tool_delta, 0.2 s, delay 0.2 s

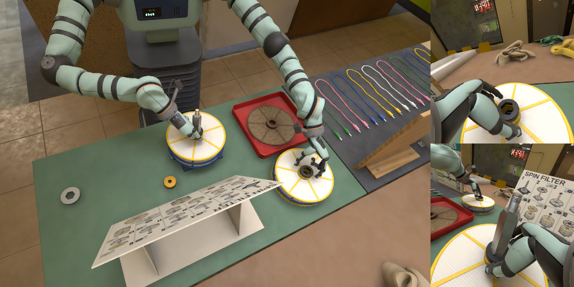R -6 669 462, 42 87 27, 54 0 -84, 28, tips 13 10 105, 13 64 105, 5 38 53. L 363 697 358, -29 86 -41, -82 0 57, 41, tips 12 -3 105, 12 -76 105, 5 -37 62. Base. Camera 772, 7 84 53, 100 -9 0

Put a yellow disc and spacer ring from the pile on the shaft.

R500500501500500500485t500520497i502481495m500500500 L495500510501499499501i500500500m500500500 B500500500
